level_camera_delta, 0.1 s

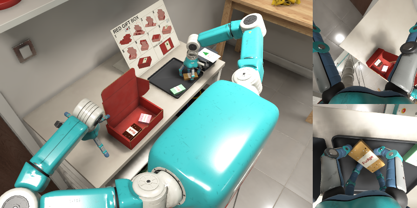R 170 1001 1060, -1 100 0, -99 -1 -17, 76, tips 0 -46 123, 35 0 123, 0 43 123, -15 0 123. L -269 778 506, -29 93 23, -71 -37 60, 126, tips 0 105 99, 104 0 100, 0 -104 100, -104 0 100. Base. Camera 1901, -1 76 64, 100 2 0

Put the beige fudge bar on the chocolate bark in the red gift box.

R500500500500500500481t500512499i483500496m500483498r514500493 L500500500t500500500i502500498m500499498r499500498 B500500500
